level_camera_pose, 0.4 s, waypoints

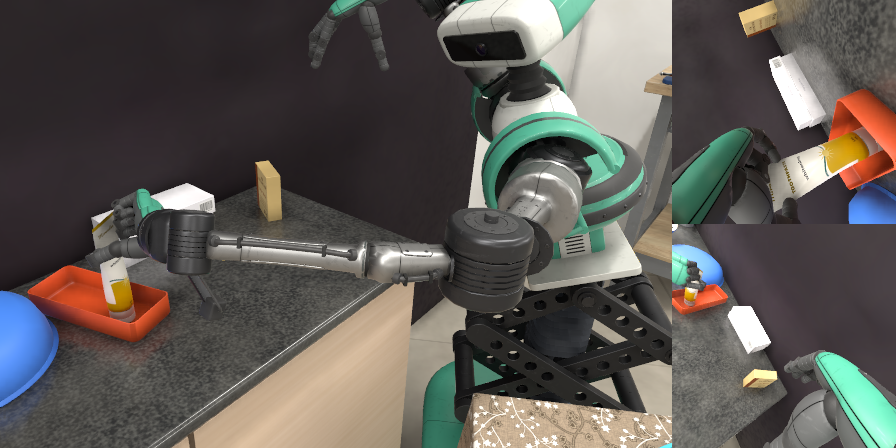R 25 228 1000, 0 100 0, -99 0 16, 96, tips 15 -12 123, 21 106 124, 4 106 125, -13 107 122, -28 104 102. L -319 411 696, -93 34 15, -17 -1 -99, 29, tips 16 -17 108, 16 -77 109, 6 -45 63, -10 -42 56, -22 -41 51. Camera 542, 0 48 88, 100 -1 0
R506557500500600500401500516096t500500500i500500500m500500500r500500500l500500500 L420603424407534515483499401029t500500500i500500500m500500500r500500500l500500500

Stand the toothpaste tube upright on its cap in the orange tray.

L420603424407534515483499401031t499501502i500499503l501500500
